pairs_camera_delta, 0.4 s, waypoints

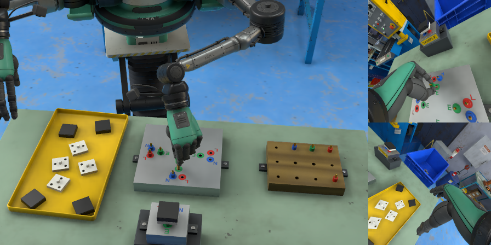R -390 -57 1130, 0 73 68, 15 67 -73, 96, tips 15 -12 123, 21 106 124, 4 106 125, -13 107 122, -28 104 102. L -14 93 1260, 0 73 68, -32 -65 69, 3, tips 15 -33 124, 16 -57 125, 6 -45 64, -10 -42 56, -22 -42 51. Base. Camera 997, 0 -74 -68

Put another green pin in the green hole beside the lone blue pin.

R: position x=+0 y=+0 z=+0 rotation rx=-0.1 ry=+0.0 rz=+0.0 | L: position x=+1 y=+8 z=+7 rotation rx=-0.1 ry=+0.3 rz=+0.2 grip=-2 thumb thumb_x=+1 thumb_y=-10 thumb_z=-3 index index_x=+2 index_y=+11 index_z=-4 middle middle_x=+0 middle_y=+1 middle_z=+0 ring ring_x=+0 ring_y=+0 ring_z=+0 little little_x=+0 little_y=+0 little_z=+0 | base forward=+0 left=+0 turn_left=+0.0
